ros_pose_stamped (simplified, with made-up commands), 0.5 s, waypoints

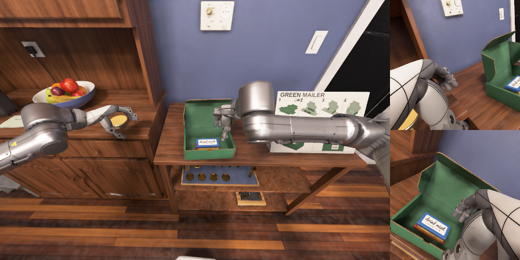R 575 -62 991, 1 11 -99, 99 14 2, 66, tips 12 10 134, 25 93 136, 6 92 136, -11 93 132. L 567 305 995, 21 -47 -86, -91 22 -34, 70, tips 12 -8 134, 25 -94 135, 6 -94 135, -11 -94 131. Base. Camera 164 8 1356, 74 5 -67, 7 -100 0
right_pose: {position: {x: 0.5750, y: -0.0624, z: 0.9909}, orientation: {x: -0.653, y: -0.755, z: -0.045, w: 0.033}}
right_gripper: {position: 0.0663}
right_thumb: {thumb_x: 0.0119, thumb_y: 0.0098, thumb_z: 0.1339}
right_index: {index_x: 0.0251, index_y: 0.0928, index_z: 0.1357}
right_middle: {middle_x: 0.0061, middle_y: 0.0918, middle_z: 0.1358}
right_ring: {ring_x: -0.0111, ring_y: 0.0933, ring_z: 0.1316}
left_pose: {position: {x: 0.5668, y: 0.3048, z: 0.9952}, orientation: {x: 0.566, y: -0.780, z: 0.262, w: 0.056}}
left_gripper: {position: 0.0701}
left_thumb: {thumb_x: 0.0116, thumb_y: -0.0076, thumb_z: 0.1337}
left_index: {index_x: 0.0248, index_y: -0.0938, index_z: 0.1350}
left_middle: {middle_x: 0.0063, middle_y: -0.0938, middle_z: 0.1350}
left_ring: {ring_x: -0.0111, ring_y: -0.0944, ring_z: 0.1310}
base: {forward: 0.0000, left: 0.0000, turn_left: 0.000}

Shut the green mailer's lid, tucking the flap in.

right_pose: {position: {x: 0.6557, y: -0.1778, z: 1.0165}, orientation: {x: -0.485, y: -0.845, z: -0.178, w: 0.137}}
right_gripper: {position: 0.0619}
right_thumb: {thumb_x: 0.0121, thumb_y: 0.0123, thumb_z: 0.1339}
right_index: {index_x: 0.0251, index_y: 0.0902, index_z: 0.1357}
right_middle: {middle_x: 0.0062, middle_y: 0.0904, middle_z: 0.1346}
right_ring: {ring_x: -0.0111, ring_y: 0.0905, ring_z: 0.1316}
left_pose: {position: {x: 0.6772, y: 0.2035, z: 1.0231}, orientation: {x: 0.480, y: -0.817, z: 0.290, w: 0.134}}
left_gripper: {position: 0.0605}
left_thumb: {thumb_x: 0.0126, thumb_y: -0.0120, thumb_z: 0.1337}
left_index: {index_x: 0.0248, index_y: -0.0897, index_z: 0.1350}
left_middle: {middle_x: 0.0063, middle_y: -0.0905, middle_z: 0.1348}
left_ring: {ring_x: -0.0111, ring_y: -0.0906, ring_z: 0.1310}
base: {forward: 0.0000, left: 0.0000, turn_left: 0.001}
